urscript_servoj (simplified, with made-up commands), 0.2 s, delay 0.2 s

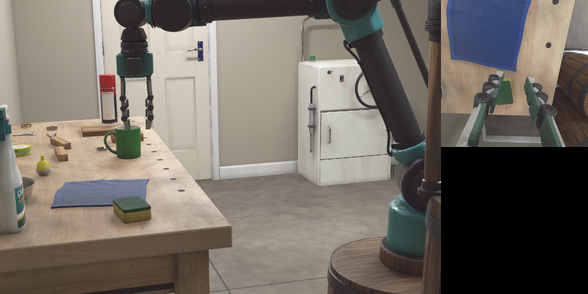R joints -69 24 92 0 90 79, 454 591 1076, 0 0 -100, -18 -98 0, 37. Camera -1088 766 1343, 95 -23 -21, -24 -97 -2
servoj([-1.2018, 0.4136, 1.6080, 0.0002, 1.5656, 1.3782])
rq_move(173)

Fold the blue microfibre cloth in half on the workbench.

servoj([-1.2034, 0.4121, 1.6330, 0.0001, 1.5658, 1.3796])
